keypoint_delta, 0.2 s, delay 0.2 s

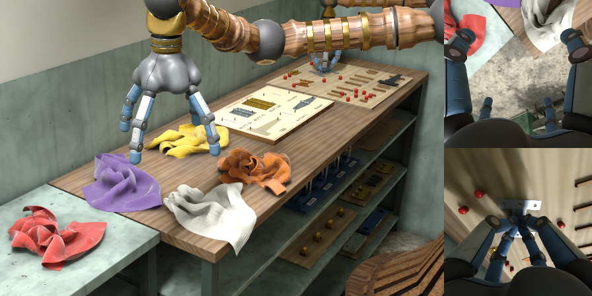R 443 715 2318, 2 100 -2, -15 -2 -99, 3, tips 0 -11 179, 11 0 180, 0 12 180, -11 0 180. L -98 486 1081, 0 100 0, 49 0 87, 195, tips 0 110 179, 110 0 179, 0 -110 179, -110 0 179. Base. Camera 746, 1 43 90, 100 -2 0

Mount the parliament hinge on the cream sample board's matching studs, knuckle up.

R500492500500500496502500505t500506497i490500495m501491495r509500495 L500500501 B500500500
